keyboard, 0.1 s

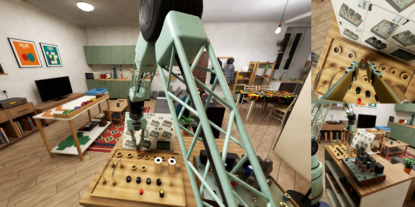R -122 557 635, 0 100 0, 99 0 14, 25. Base. Head -17 20. Camera 1545, 0 34 94, 100 0 0

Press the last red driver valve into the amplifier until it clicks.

> d8 r19 s7 x25
